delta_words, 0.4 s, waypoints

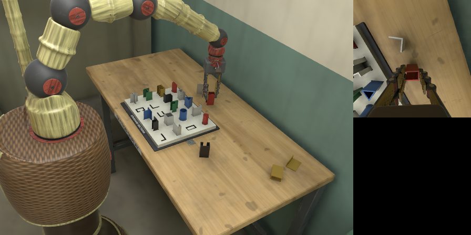R 198 816 1252, 0 100 -1, 99 0 12, 33. Base. Camera 876, 3 61 79, 100 -4 0

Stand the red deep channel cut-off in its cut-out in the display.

R left 4 up 54 near 4 cw 1 close 9
